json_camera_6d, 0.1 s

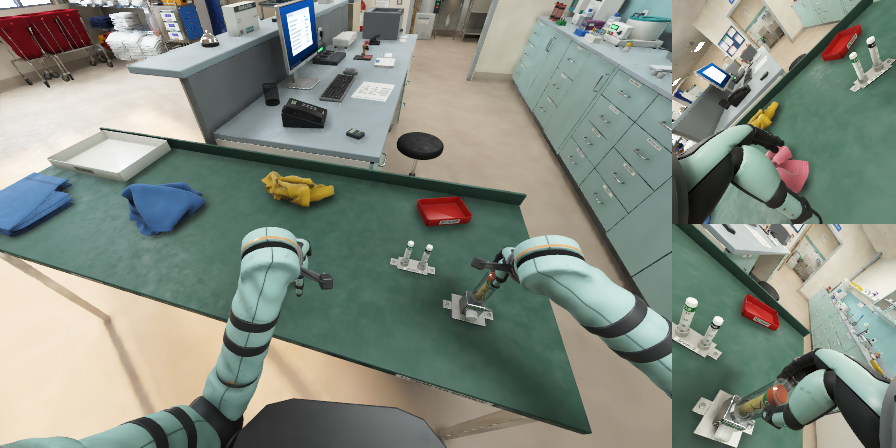R 346 116 545, 1 69 73, 53 -62 58, 32, tips 13 18 105, 18 64 105, 3 61 106. L -71 101 540, 0 69 72, -7 72 -69, 81, tips 13 10 103, 18 -89 104, 3 -89 105. Base. Camera 640, 0 -69 -72
{"right": {"position": [0.346, 0.116, 0.545], "rotation": [-0.847, -0.382, 0.369, 0.531, -0.618, 0.579], "gripper": 0.032, "thumb": [0.013, 0.018, 0.105], "index": [0.018, 0.064, 0.105], "middle": [0.003, 0.061, 0.106]}, "left": {"position": [-0.071, 0.101, 0.540], "rotation": [0.997, 0.052, -0.052, -0.074, 0.720, -0.690], "gripper": 0.081, "thumb": [0.013, 0.010, 0.103], "index": [0.018, -0.089, 0.104], "middle": [0.003, -0.089, 0.105]}, "base": [0.000, 0.000, 0.000]}

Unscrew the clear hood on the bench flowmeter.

{"right": {"position": [0.346, 0.117, 0.544], "rotation": [-0.861, -0.367, 0.353, 0.509, -0.627, 0.589], "gripper": 0.030, "thumb": [0.013, 0.019, 0.105], "index": [0.018, 0.063, 0.105], "middle": [0.003, 0.060, 0.106]}, "left": {"position": [-0.070, 0.102, 0.539], "rotation": [0.997, 0.052, -0.052, -0.074, 0.721, -0.689], "gripper": 0.081, "thumb": [0.013, 0.010, 0.103], "index": [0.018, -0.089, 0.104], "middle": [0.003, -0.089, 0.105]}, "base": [0.000, 0.000, 0.000]}
